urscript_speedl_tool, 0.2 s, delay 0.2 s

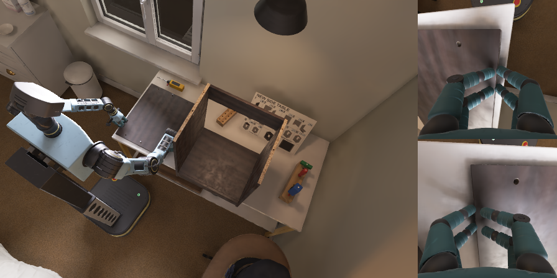R -136 1685 680, -14 99 7, -89 -15 44, 7, tips 19 -26 129, 19 -3 119, -19 -3 119, -19 -27 130. L -442 1686 829, 28 95 -14, -86 31 41, 1, tips 19 21 130, 19 4 122, -19 4 122, -19 21 131. Base. Camera 2448, 7 91 40, 100 -8 0

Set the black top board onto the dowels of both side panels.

speedl(in_tool([0.000, 0.000, 0.000, 0.00, 0.00, 0.00]), a=5) # right
rq_move(194) # right
set_thumb([-0.005, -0.019, 0.002]) # right
set_index([0.000, 0.015, 0.001]) # right
set_middle([0.000, 0.015, 0.001]) # right
set_ring([0.000, -0.024, 0.006]) # right
speedl(in_tool([0.000, 0.000, 0.000, 0.00, 0.00, 0.00]), a=5) # left
rq_move(255) # left
set_thumb([0.000, 0.046, 0.044]) # left
set_index([0.000, -0.068, 0.064]) # left
set_middle([0.000, -0.064, 0.070]) # left
set_ring([0.000, 0.058, 0.076]) # left
set_base([0.000, 0.000, 0.00])
